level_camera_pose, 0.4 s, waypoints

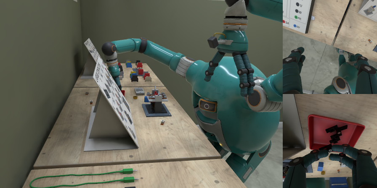R -113 381 1194, 21 97 11, -28 -4 96, 4, tips 0 -12 130, 12 12 131, -12 6 130. L 246 168 618, 0 100 0, -43 0 90, 126, tips 0 75 145, 12 -74 147, -12 -74 147. Base. Camera 443, 1 32 95, 100 -3 0
R472595548521597511472496596004t500500500i500500500m500500500 L561542405500600500457500590126t500500500i500500500m500500500 B500500500

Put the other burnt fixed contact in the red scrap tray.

R471600548521597511472496596000t500503498i500495498m500501500
